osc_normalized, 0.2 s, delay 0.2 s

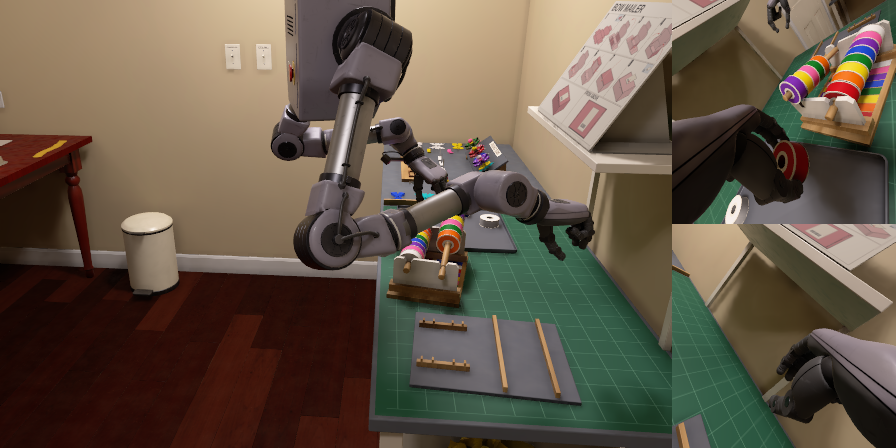R 410 -310 217, 42 0 -91, 88 25 41, 30, tips 15 24 124, 22 69 125, 5 69 126, -11 40 66, -27 38 59. L 323 233 110, 14 -8 -99, -52 84 -14, 52, tips 15 -13 124, 23 -80 125, 5 -80 125, -12 -42 57, -28 -39 52. Base. Camera -200 -1217 670, 16 91 -38, 99 -17 0

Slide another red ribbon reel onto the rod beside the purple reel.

[0.000, 0.000, 0.000, 0.000, 0.000, 0.000, 0.38, 0.000, 0.000, 0.000, 0.000, 0.000, 0.000, 0.000, 0.000, 0.000, 0.000, 0.000, 0.000, 0.000, 0.000, 0.000, 0.049, -0.103, 0.040, -0.172, 0.134, 0.056, 0.24, 0.000, 0.000, 0.000, 0.000, 0.000, 0.000, 0.000, 0.000, 0.000, -0.001, -0.008, -0.007, 0.000, 0.000, 0.000, 0.000, 0.000, 0.000]
